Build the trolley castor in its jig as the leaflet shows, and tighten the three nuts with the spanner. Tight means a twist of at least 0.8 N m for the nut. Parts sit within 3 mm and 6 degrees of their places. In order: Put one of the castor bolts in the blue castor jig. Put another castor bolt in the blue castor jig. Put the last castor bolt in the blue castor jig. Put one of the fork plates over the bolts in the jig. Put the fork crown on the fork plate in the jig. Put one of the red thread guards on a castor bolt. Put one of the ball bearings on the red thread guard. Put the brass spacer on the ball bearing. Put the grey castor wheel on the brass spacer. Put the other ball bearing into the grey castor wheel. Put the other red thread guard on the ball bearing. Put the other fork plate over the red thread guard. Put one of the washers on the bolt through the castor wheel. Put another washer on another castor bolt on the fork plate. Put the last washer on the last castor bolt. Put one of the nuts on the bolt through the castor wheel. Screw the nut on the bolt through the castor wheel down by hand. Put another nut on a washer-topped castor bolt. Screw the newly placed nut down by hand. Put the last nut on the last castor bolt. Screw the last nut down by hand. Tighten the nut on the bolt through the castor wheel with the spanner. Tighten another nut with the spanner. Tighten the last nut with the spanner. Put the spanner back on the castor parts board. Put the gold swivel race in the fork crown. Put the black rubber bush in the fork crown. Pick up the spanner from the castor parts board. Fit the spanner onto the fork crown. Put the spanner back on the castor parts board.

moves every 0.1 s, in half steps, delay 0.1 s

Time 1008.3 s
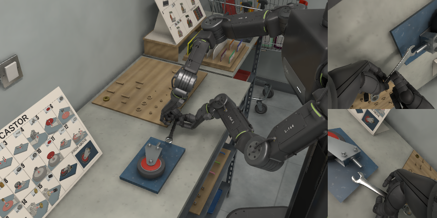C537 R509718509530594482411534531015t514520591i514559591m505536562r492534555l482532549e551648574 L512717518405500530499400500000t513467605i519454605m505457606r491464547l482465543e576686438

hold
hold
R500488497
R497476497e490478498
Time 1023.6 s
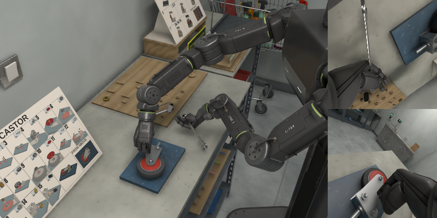C537 R485718473500600500485500401000t518537567i515539604m505536562r491533556l481532550e542653540 L512717518405500530500400500000t513442594i519462602m504469599r492464547l481465543e576686438

Lt501504503i499502500m500499502
Lt501503502i499502499m500499501
Lt501501501i498503498m500501500
Lt501499499i498504498
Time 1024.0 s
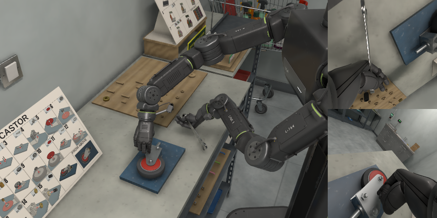C537 R485718473500600500485500401000t518537567i515539604m505536562r491533556l481532550e542653540 L512717518405500530500400500000t514444595i520462603m504468600r492464547l481465543e576686438

hold
hold
hold
Lt501501501
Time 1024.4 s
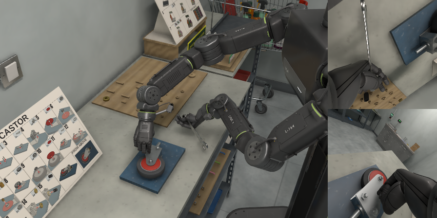C537 R485718473500600500485500401000t518537567i515539604m505536562r491533556l481532550e542653540 L512717518405500530500400500000t514442594i520462602m504469599r492464547l481465543e576686438

hold
hold
hold
hold
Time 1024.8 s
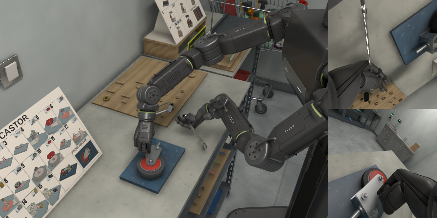C537 R485718473500600500485500401000t518537567i515539604m505536562r491533556l481532550e542653540 L512717518405500530500400500000t514443594i520462602m504469599r492464547l481465543e576686438

hold
hold
hold
hold
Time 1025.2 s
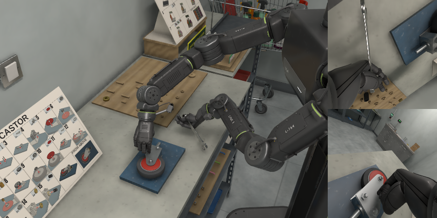C537 R485718473500600500485500401000t518537567i515539604m505536562r491533556l481532550e542653540 L512717518405500530500400500000t514443594i520462602m504469599r492464547l481465543e576686438

hold
hold
hold
hold
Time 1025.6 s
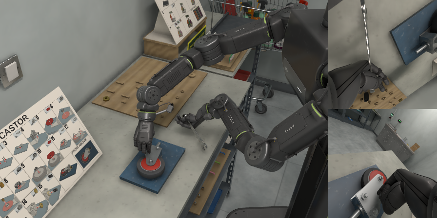C537 R485718473500600500485500401000t518537567i515539604m505536562r491533556l481532550e542653540 L512717518405500530500400500000t514443594i520462602m504469599r492464547l481465543e576686438

hold
hold
hold
hold
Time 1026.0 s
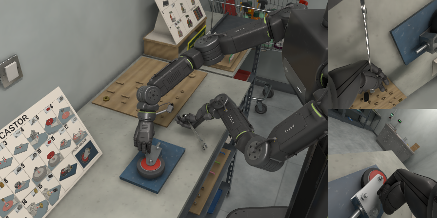C537 R485718473500600500485500401000t518537567i515539604m505536562r491533556l481532550e542653540 L512717518405500530500400500000t514443594i520462602m504469599r492464547l481465543e576686438

hold
hold
hold
Lm500499501
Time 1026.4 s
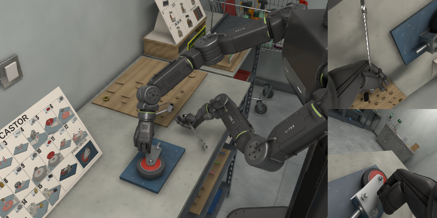C537 R485718473500600500485500401000t518537567i515539604m505536562r491533556l481532550e542653540 L512717518405500530500400500000t514443594i520462602m504469599r492464547l481465543e576686438

Lt501503502i498502499
Lt501502501i498503499
Lt502501500i498504498
Lt502499499m500502499
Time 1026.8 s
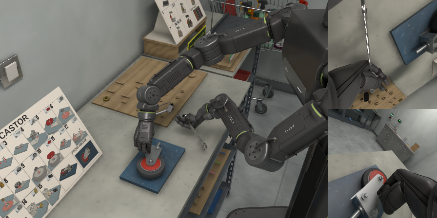C537 R485718473500600500485500401000t518537567i515539604m505536562r491533556l481532550e542653540 L512717518405500530500400500000t513444595i520462603m504467600r492464547l481465543e576686438

hold
hold
Lt501501501
hold
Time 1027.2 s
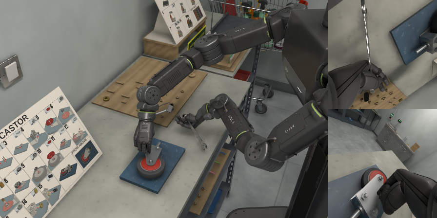C537 R485718473500600500485500401000t518537567i515539604m505536562r491533556l481532550e542653540 L512717518405500530500400500000t514442594i520462602m504469599r492464547l481465543e576686438

L496498501
L481500509e481484512
L463500519e462468523
L447500528e448454535
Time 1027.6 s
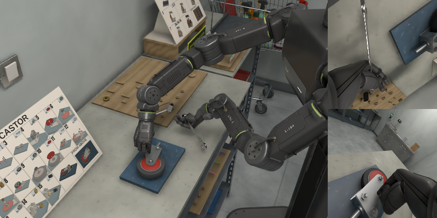C537 R485718473500600500485500401000t518537567i515539604m505536562r491533556l481532550e542653540 L511717519405500530500400500000t514442594i520462602m504469599r492464547l481465543e575686439

L438498533t501503502i498502499m500499502e455454545
L434500531t501501501i498503499m500500501e468458552
L436502530t501500500i497504498
L442506528
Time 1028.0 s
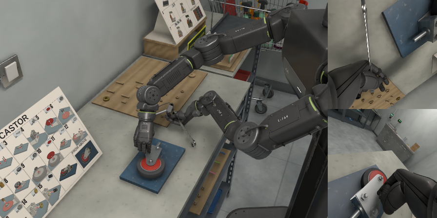C537 R485718473500600500485500401000t518537567i515539604m505536562r491533556l481532550e542653540 L501718524405500530500400500000t514444595i520461603m504468599r492464547l481465543e567678446

L453510523
L471506512i499505498e491476535
hold
hold
